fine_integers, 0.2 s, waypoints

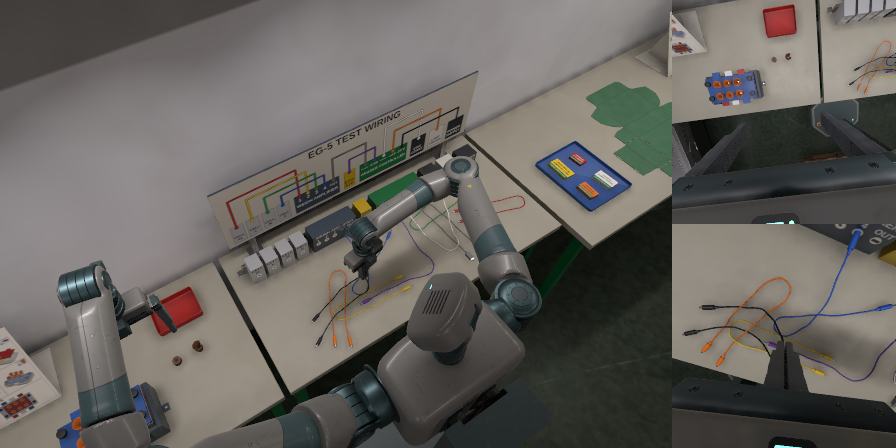R 493 -81 123, 0 -1 -100, 18 -98 1, 2. L 428 552 542, 0 0 -100, 0 -100 0, 128. Base. Camera -135 354 1513, 50 -28 -82, -53 -85 -4
49305,-8087,12336,31225,2912,35,247,42788,55192,54207,31402,20,-34,12800,0,0,0

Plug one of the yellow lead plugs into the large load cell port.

49315,-4413,18496,31244,2909,0,0,42760,55161,54208,31398,20,-40,12800,-8,2,-1
